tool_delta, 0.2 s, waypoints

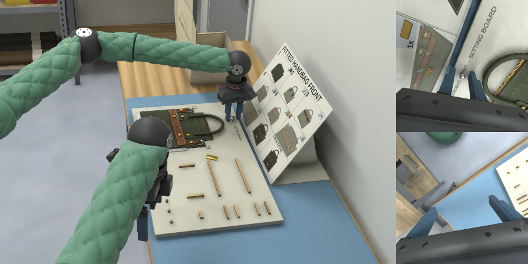R -68 854 877, 0 100 0, 18 0 98, 110. L 167 1072 1600, 0 100 0, -93 0 -36, 29. Base. Camera 1101, 2 58 81, 100 -4 0

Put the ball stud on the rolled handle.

R500500500500500500500 L499501500500500500471 B500500500
